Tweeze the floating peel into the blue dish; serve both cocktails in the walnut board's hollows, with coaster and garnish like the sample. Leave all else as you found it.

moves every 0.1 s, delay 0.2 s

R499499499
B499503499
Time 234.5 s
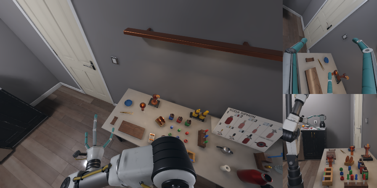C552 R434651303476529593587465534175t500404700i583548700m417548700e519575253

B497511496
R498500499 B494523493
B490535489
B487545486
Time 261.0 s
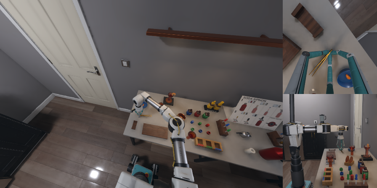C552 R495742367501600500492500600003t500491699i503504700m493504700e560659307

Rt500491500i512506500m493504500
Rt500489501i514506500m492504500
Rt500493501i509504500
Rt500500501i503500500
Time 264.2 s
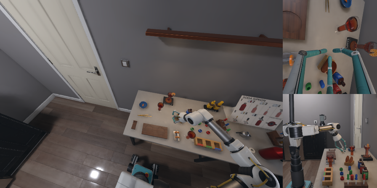C552 R584715350484587546557470576024t500482699i516509699m484509699e638651238

R551505496490506516500
R536505498492504512500e500507501
R519504499495502507500
hold
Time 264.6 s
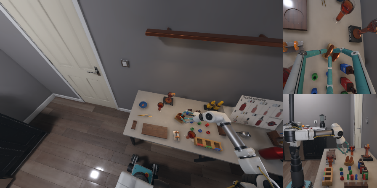C552 R604716347469587537568493573024t500482699i516509699m484509699e640656231

hold
R499499499
hold
R499499499500500500500
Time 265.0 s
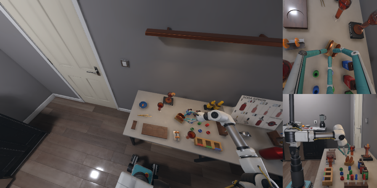C552 R609717346464587534569500572024t500482699i516509699m484509699e639656232

hold
hold
R497503501
R495508503
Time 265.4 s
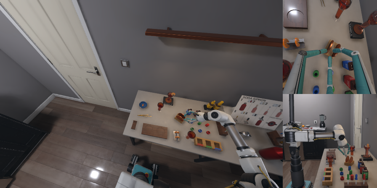C552 R609717346464587534569500572024t500482699i516509699m484509699e640656232

R491516505500501500500
R489521507
R489522507
R490519507
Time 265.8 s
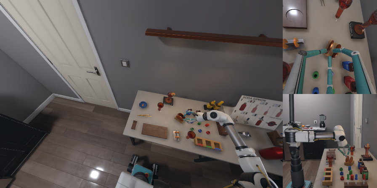C552 R608718347464587534569500572024t500482699i516509699m484509699e639657233

R492513505
R494508503
hold
hold
